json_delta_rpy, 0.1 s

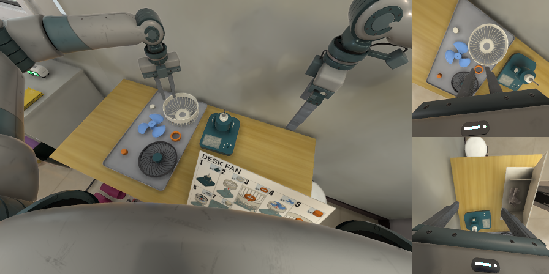R 462 -245 1122, 0 0 -100, -89 45 0, 128. L 585 210 1013, -1 0 -100, 41 -91 0, 32. Base. Head 6 60. Camera 122 6 1509, 49 5 -87, 10 -99 0

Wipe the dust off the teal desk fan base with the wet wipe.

{"right": {"position": {"x": -3.5, "y": 2.4, "z": -6.0}, "rotation": {"roll": -0.4, "pitch": 1.5, "yaw": -4.0}}, "left": {"position": {"x": 2.1, "y": 8.3, "z": -20.5}, "rotation": {"roll": 0.0, "pitch": -0.3, "yaw": 3.0}}}
